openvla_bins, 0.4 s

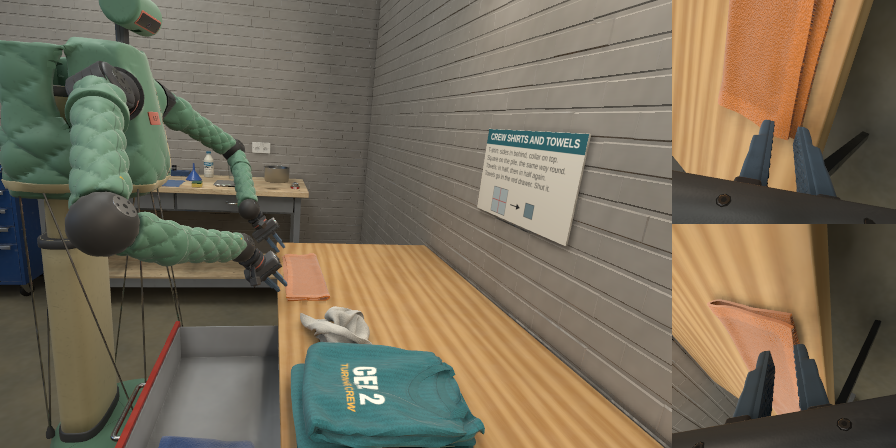R -183 202 1331, 50 63 59, -80 60 4, 20. L -241 102 1735, 59 78 20, -80 60 4, 20. Base. Camera 1387, 7 -97 -24

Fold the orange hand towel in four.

115 106 111 130 153 167 66 117 107 123 107 92 139 75 128 128 128
